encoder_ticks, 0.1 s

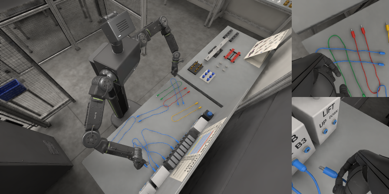R joints 35 67 -64 85 52 -55 137, 484 -450 71, 39 39 -83, -14 -87 -47, 0, tips 15 33 90, 16 45 92, 6 38 53, -9 36 47, -19 35 43. L joints 41 87 -85 102 126 -31 64, 369 343 136, 10 -93 -36, -29 -37 88, 10, tips 15 -23 90, 14 -56 92, 5 -37 62, -8 -34 55, -18 -33 50. Torso joints 934. Base. Camera 483 -466 1160, -21 42 -89, 88 48 2
2445,2806,1322,3012,2641,1417,3605,0,15,33,90,16,45,92,6,38,53,-9,36,47,-19,35,43,2519,3041,1079,3208,3485,1694,2774,10,15,-23,90,14,-56,92,5,-37,62,-8,-34,55,-18,-33,50,934,0,0,2048

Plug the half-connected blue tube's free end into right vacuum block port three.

2473,2728,1339,2862,2677,1423,3575,0,16,41,85,18,37,87,6,38,53,-9,36,47,-18,34,44,2519,3041,1079,3208,3487,1694,2772,11,15,-23,90,14,-55,91,5,-37,62,-8,-34,55,-18,-33,50,934,0,0,2048
